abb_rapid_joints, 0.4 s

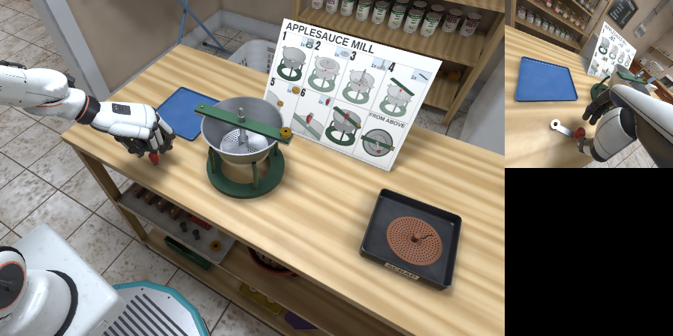R joints -34 0 135 -72 52 98, 487 133 68, 4 -3 -100, 82 -56 5, 39, tips 21 36 177, 34 97 178, 9 97 178, -14 57 94, -30 55 85. Torso joints 462. Base. Camera 212 -464 729, 46 40 -79, 62 -79 -3
MoveAbsJ [-34.0,-0.1,135.5,-71.9,52.1,97.7], vmax, fine, tool0;
g_MoveTo 39.0;
Set_thumb [21.0,36.4,176.5];
Set_index [33.7,96.5,178.0];
Set_middle [8.7,96.8,178.2];
Set_ring [-13.9,57.1,93.9];
Set_little [-30.3,55.4,84.8];
Set_torso [462.4];
Set_base [0.0,0.0,0.0];

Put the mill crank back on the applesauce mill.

MoveAbsJ [-33.9,3.8,137.2,-76.6,47.7,106.0], vmax, fine, tool0;
g_MoveTo 39.4;
Set_thumb [21.1,36.0,176.6];
Set_index [33.8,96.7,178.1];
Set_middle [8.7,97.0,178.3];
Set_ring [-14.0,57.1,94.0];
Set_little [-30.1,55.6,85.0];
Set_base [-0.1,0.1,0.0];
